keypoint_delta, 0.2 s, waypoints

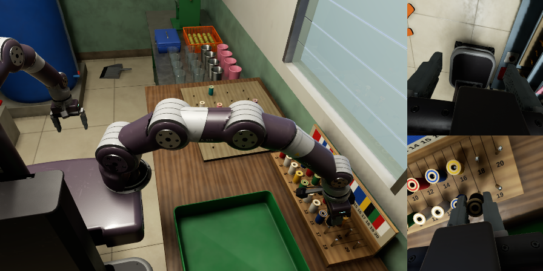R 426 737 451, 33 94 1, 2 1 -100, 24. L -512 807 887, 0 100 0, 98 0 21, 94. Base. Camera 862, 3 68 73, 100 -5 0

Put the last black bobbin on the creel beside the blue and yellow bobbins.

R502501497503500495502499504 L500500500 B500500500
